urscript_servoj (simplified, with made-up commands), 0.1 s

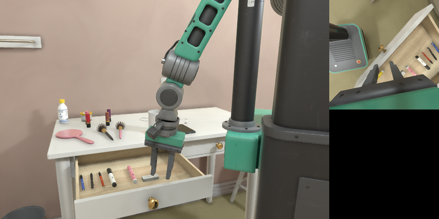R joints -105 20 27 113 8 14 -83, 10 385 767, 11 15 -98, -10 99 14, 38. Torso joints 541. Camera -627 146 1120, 92 33 -21, 34 -94 1
servoj([-1.8257, 0.3464, 0.4657, 1.9739, 0.1478, 0.2385, -1.4474])
rq_move(167)
set_torso([0.541])

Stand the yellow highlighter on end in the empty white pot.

servoj([-1.8148, 0.4122, 0.4360, 1.8889, 0.2017, 0.3855, -1.3306])
